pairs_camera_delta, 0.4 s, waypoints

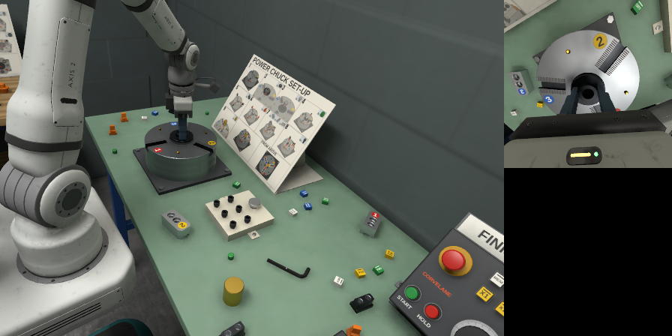R -203 -106 973, -12 80 58, 22 59 -77, 35. Base. Camera 1474, 12 -81 -58

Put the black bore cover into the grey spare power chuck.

position x=-1 y=+4 z=+3 grip=-34 | base forward=+0 left=+0 turn_left=+0.0
